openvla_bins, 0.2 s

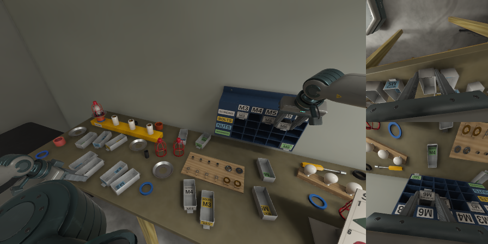R 443 12 639, 17 45 87, -93 -21 29, 53. L -495 261 700, 21 46 86, -90 -24 35, 51. Base. Head 38 34. Camera 630, 0 -83 -56

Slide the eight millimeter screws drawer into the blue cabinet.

128 128 128 128 128 128 131 128 128 128 128 128 128 80 128 128 128 128 128
